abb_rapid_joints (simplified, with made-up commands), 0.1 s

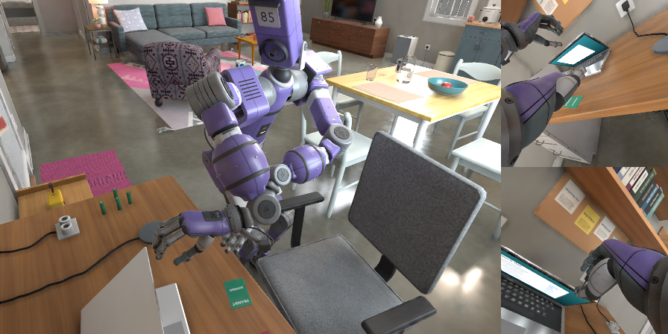R joints -18 133 3 88 -117 100 -41, 411 -643 956, -28 -68 -68, -23 -64 73, 34, tips 15 22 124, 21 71 125, 4 71 125, -12 72 122. L joints 96 -19 -96 76 -148 37 -139, 355 -387 789, 9 -32 -94, -26 91 -33, 30, tips 55 -104 75, 27 -143 97, 4 -153 102, -17 -145 97. Torso joints 334. Camera 865 -850 1472, -62 59 -52, 68 74 3
T_ROB_R: MoveAbsJ [-17.8,133.3,2.5,87.9,-116.6,100.0,-41.0], v10, fine, tool0;
T_ROB_R: g_MoveTo 33.8;
T_ROB_R: Set_thumb [15.1,22.5,124.4];
T_ROB_R: Set_index [21.0,71.1,125.1];
T_ROB_R: Set_middle [4.1,71.4,124.9];
T_ROB_R: Set_ring [-12.4,71.8,121.7];
T_ROB_L: MoveAbsJ [96.1,-19.3,-96.4,75.9,-148.2,37.4,-139.1], v10, fine, tool0;
T_ROB_L: g_MoveTo 29.7;
T_ROB_L: Set_thumb [55.4,-103.6,74.6];
T_ROB_L: Set_index [26.6,-143.3,96.8];
T_ROB_L: Set_middle [4.3,-153.2,102.1];
T_ROB_L: Set_ring [-17.4,-144.8,97.2];
Set_torso [333.9];

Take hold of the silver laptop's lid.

T_ROB_R: MoveAbsJ [-21.2,134.0,3.2,84.6,-115.3,100.2,-43.2], v150, fine, tool0;
T_ROB_R: g_MoveTo 33.5;
T_ROB_R: Set_thumb [15.1,22.3,125.0];
T_ROB_R: Set_index [20.9,71.2,125.1];
T_ROB_R: Set_ring [-12.5,71.7,121.8];
T_ROB_L: MoveAbsJ [93.5,-19.8,-96.3,72.3,-144.7,33.1,-146.7], v150, fine, tool0;
T_ROB_L: g_MoveTo 29.6;
T_ROB_L: Set_index [26.5,-143.4,96.6];
T_ROB_L: Set_middle [4.3,-153.5,101.8];
T_ROB_L: Set_ring [-17.3,-144.7,96.9];
Set_torso [335.6];
